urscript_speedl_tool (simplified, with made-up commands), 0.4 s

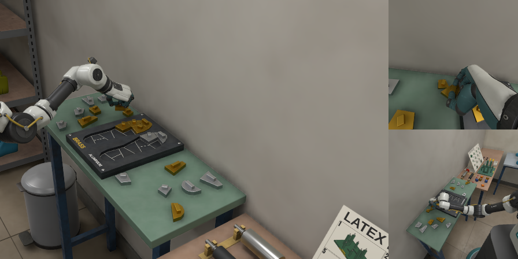R -236 765 1475, -5 94 35, 95 -6 31, 7, tips 18 31 107, 18 61 108, 7 45 63, -10 42 57, -22 41 51. Base. Camera 829, 3 50 86, 100 -7 0

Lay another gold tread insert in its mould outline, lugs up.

speedl(in_tool([-0.172, 0.022, -0.069, -0.35, -0.07, 0.98]), a=5)
rq_move(255)
set_thumb([0.000, 0.000, 0.000])
set_index([0.000, 0.000, 0.000])
set_middle([0.000, 0.000, 0.000])
set_ring([-0.002, 0.003, -0.003])
set_little([-0.001, 0.003, -0.003])
set_base([0.000, 0.000, 0.000])
